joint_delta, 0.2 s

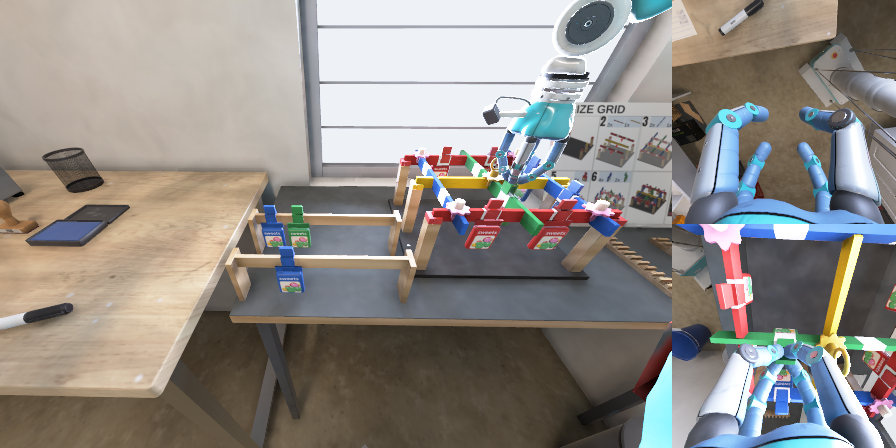R joints 70 102 -104 109 -85 53 -87, 316 -538 939, -2 1 -100, 25 -97 -1, 7, tips 0 -10 122, 9 0 123, 0 11 122, -10 0 123. L joints 84 78 -78 126 -81 82 -22, 366 283 1082, 0 0 -100, 6 -100 0, 48, tips 0 31 123, 31 0 123, 0 -31 123, -31 0 123. Torso joints 534. Base. Head -32 38. Camera 149 -46 1141, 67 -42 -62, -53 -85 0

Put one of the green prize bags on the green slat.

R494494498497497493508493t500514491i477499484m499482489r523499484 L500500500500500500500499t500500500i500500501m500500500r500500500
